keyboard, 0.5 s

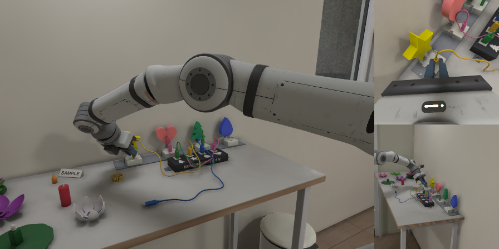R -200 287 748, 29 70 65, 91 1 -41, 10. Camera 339, -1 25 97, 100 2 0

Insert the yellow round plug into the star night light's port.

> f10 s1 x10
